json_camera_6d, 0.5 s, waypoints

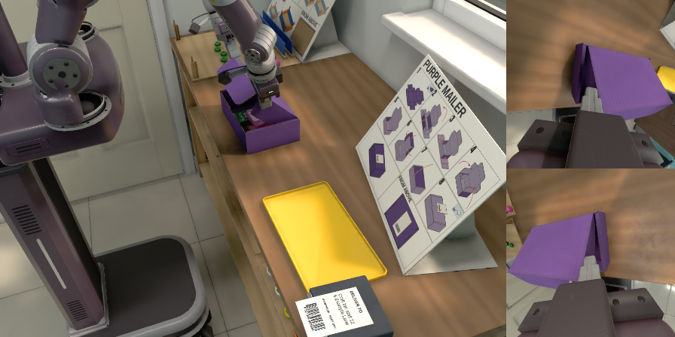R 31 -168 1180, 9 44 89, 36 82 -44, 0. L -46 -310 1354, 32 88 36, 26 28 -92, 0. Base. Camera 793, -7 -76 -65
{"right": {"position": [0.031, -0.168, 1.180], "rotation": [0.929, -0.361, 0.085, 0.360, 0.822, -0.441], "gripper": 0.000}, "left": {"position": [-0.046, -0.310, 1.354], "rotation": [0.910, -0.391, 0.137, 0.260, 0.282, -0.923], "gripper": 0.000}, "base": [0.000, 0.000, 0.000]}

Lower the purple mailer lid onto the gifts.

{"right": {"position": [0.013, -0.136, 1.203], "rotation": [0.929, -0.358, 0.098, 0.364, 0.825, -0.433], "gripper": 0.000}, "left": {"position": [-0.063, -0.274, 1.370], "rotation": [0.914, -0.380, 0.140, 0.256, 0.274, -0.927], "gripper": 0.000}, "base": [0.000, 0.000, 0.000]}
